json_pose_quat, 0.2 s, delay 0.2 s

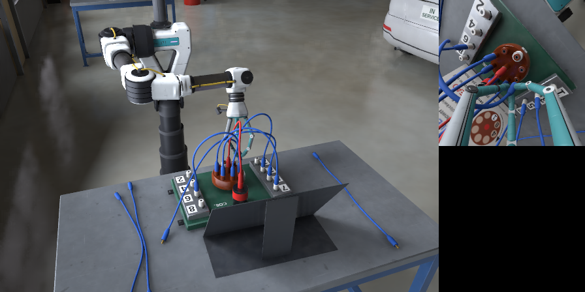R 434 212 159, 37 -4 -93, -30 94 -16, 11, tips 0 -12 198, 10 6 198, -11 6 198. Base. Camera 1531 -144 935, -82 21 -54, 25 97 -1
{"arm": {"position": [0.434, 0.212, 0.159], "rotation": [0.184, -0.165, 0.968, -0.052], "gripper": 0.011, "thumb": [0.000, -0.012, 0.198], "index": [0.010, 0.006, 0.198], "middle": [-0.011, 0.006, 0.198]}, "base": [0.000, 0.000, 0.000]}

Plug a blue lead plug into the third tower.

{"arm": {"position": [0.436, 0.213, 0.147], "rotation": [0.169, -0.164, 0.969, -0.076], "gripper": 0.018, "thumb": [-0.001, 0.008, 0.191], "index": [-0.017, -0.008, 0.185], "middle": [0.017, -0.011, 0.184]}}
